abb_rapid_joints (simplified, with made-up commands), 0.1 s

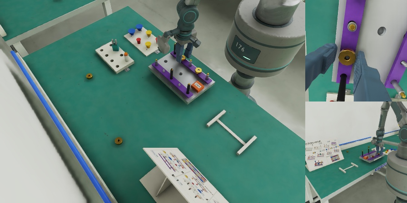R joints 22 39 126 7 11 65, 437 -161 896, 7 0 -100, 99 -9 7, 37. Torso joints 281. Base. Camera 966 352 1652, -31 -45 -84, -79 61 -3
MoveAbsJ [22.5,39.0,126.4,7.4,10.9,65.3], v10, fine, tool0;
g_MoveTo 36.6;
Set_torso [281.0];
Set_base [0.0,0.0,0.0];

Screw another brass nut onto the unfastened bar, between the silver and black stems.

MoveAbsJ [22.4,38.6,126.6,7.3,11.2,65.4], v20, fine, tool0;
Set_base [0.0,0.2,0.0];
